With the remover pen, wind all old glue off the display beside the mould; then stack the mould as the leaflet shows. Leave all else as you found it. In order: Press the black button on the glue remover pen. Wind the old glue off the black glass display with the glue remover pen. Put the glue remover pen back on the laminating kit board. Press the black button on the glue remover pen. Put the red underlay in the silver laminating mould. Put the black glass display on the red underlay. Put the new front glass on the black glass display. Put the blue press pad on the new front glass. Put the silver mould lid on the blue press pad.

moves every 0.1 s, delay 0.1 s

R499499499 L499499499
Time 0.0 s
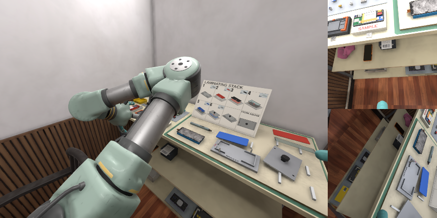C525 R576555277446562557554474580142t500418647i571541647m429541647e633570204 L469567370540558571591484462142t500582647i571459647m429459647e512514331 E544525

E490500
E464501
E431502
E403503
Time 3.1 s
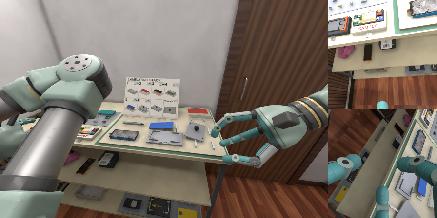C526 R538552309424562519503474596045t500466647i525514647m475514647e624567278 L397567331496558582597484516142t500582647i571459647m429459647e454514321 E512526

Rt500511496i482490492m518490492
R500497499t500502500i498499500m502499500 L500497499
R500493499t500510497i491495496m509495496e500495500 L500493499e503498502
R500486498t500497502i509505504m491505504e500488500 L500486499e502491502
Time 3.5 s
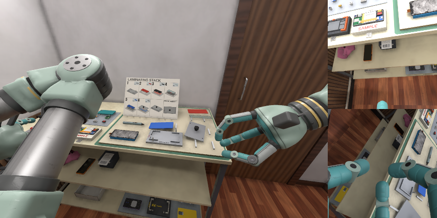C526 R538552309424562519503474596026t500474645i516509644m484509644e624567278 L397567331496558582597484516142t500582647i571459647m429459647e455514321 E512526

R500477498t500499502e500480500 L499478499e502482502
R500470498e499473501 L499470498e503477501
R499467499e499470502 L499467498e504475500
R499469499e499471501 L500468499e504476501
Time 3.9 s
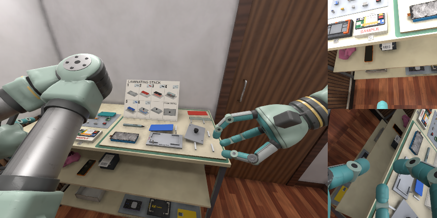C526 R538551309424562519503474596036t500474647i522513646m478513646e624565278 L397566331496558582597484516142t500582647i571459647m429459647e455512320 E512526

R499470499e499472501 L500470499e504476501
R500473499e500475500 L500473499e502478502
R500473499e500475500 L500474499e502478502
R500474499e500476500 L500474499e502478503
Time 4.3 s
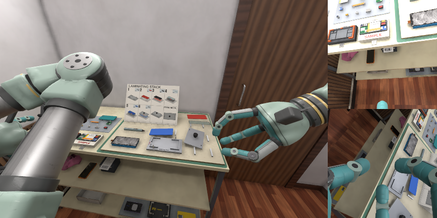C526 R538550309424562519503474596037t500474647i523513647m477513647e624565279 L397565331496558582597484516142t500582647i571459647m429459647e455512320 E512526

R500471499e500473500 L499471499e502476502
R500471498e500473500 L499471498e502476502
R499472498e500474500 L499472498e502477502
R499474498e500475500 L500474498e502478503
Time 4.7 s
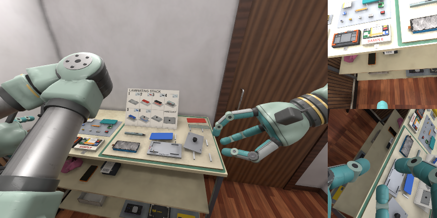C526 R538550309424562519503474596037t500474647i523513647m477513647e624565278 L397565331496558582597484516142t500582647i571459647m429459647e455512320 E512526

R499476499e500477499 L500476499e501479504
R500481499e501481498 L500481499e500482504
R500488499
hold
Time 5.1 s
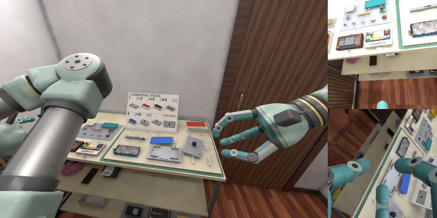C526 R538552309424562519503474596037t500474647i523513647m477513647e624567278 L397567331496558582597484516142t500582647i571459647m429459647e454513321 E512526

hold
hold
L500497499
hold
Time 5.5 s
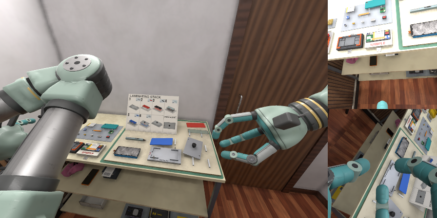C526 R538552309424562519503474596037t500474647i523513647m477513647e624567278 L397567331496558582597484516142t500582647i571459647m429459647e454514320 E512526

hold
hold
R499499501499501500500
R498502505497504500500
R497505511495507500500e500496500
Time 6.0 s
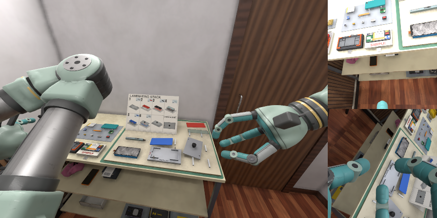C526 R538552309424562519503474597037t500474647i523513647m477513647e624567278 L397567331496558582597484516142t500582647i571459647m429459647e454514320 E512526

R496508516492511500500e502495499
R497511522490515500500e502493499
R497516527487519500500e500492501
R498520532486522500500e501490500
